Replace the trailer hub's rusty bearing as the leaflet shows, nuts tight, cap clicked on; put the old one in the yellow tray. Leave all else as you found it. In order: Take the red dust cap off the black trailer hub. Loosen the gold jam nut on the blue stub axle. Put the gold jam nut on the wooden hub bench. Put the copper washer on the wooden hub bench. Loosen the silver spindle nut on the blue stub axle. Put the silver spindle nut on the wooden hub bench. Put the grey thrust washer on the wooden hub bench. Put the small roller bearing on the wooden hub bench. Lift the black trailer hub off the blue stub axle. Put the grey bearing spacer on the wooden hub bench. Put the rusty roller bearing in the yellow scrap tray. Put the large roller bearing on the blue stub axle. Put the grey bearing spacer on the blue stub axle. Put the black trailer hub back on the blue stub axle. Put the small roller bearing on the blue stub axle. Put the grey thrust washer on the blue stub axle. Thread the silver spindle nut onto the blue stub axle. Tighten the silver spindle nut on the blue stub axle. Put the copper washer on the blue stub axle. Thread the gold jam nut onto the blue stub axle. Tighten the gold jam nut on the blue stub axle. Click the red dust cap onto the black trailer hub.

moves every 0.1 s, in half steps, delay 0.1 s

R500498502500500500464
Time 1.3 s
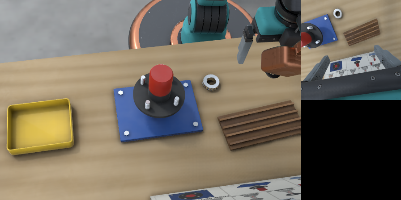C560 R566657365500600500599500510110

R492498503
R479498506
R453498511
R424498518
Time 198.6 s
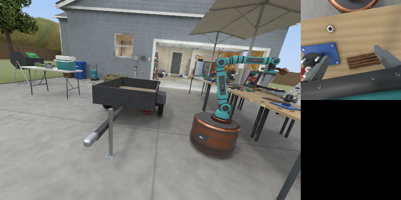C516 R853519627499600499503501600110

R508502652
R494504652502504500500
R484506651504504500500
R479506651504504500500
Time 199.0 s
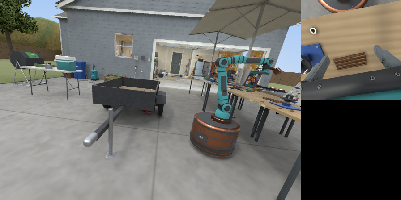C516 R856519651500600499505501600110

R478506651504504500500
R477506652502504500500
R478508652502504500500
R477508652502504500500
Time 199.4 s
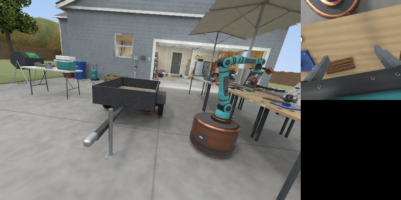C516 R853520675500600499507501600110

R476508652502504500500
R477506652502504500500
R475506651502504500500
R470508650504504502500
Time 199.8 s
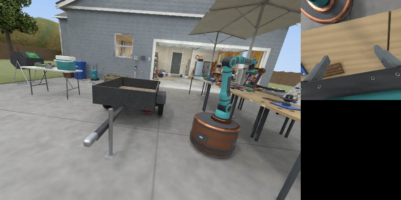C516 R850522699500600499509501600110

R459510647504504502500
R445512641
R430512634502504500500
R416514626
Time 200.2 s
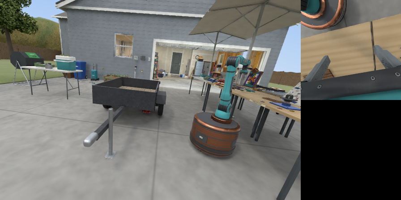C516 R845523722500600499511501599110

R404514618502504500500
R398516614
R396516611502504502500
R395518610
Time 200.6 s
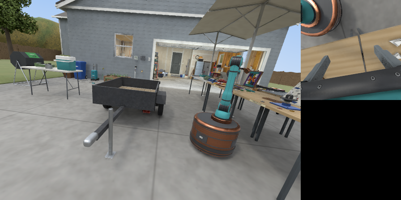C516 R831526741501600499513501599110

R393518609
R393516609502502502500
R393516610502502502500
R394516610
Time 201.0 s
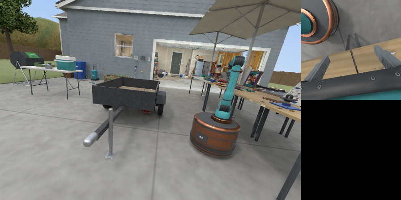C516 R814529759501600499514501599110

R394516608500502502500
R399516602500502502500
R410514592
R429510571502502502500
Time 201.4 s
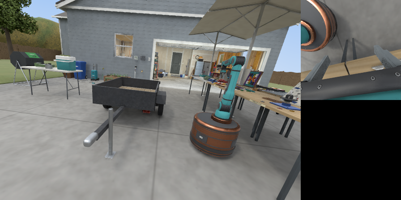C516 R798532776501600499516501599110

R450506549502502502500
R470502527
hold
hold
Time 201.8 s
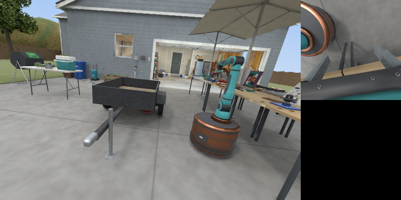C516 R789533785500600500517500599110

R498498500
hold
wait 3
R497498494
hold
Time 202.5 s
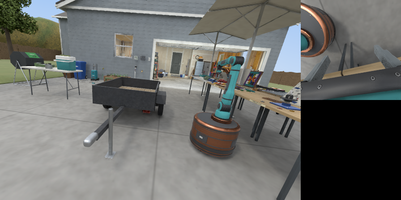C516 R788533786500600500517500599110

hold
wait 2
E502501
E514507
E538520
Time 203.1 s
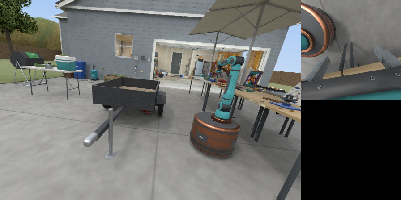C516 R788533786500600500517500599110

E570536
E602553
E630567
E650578
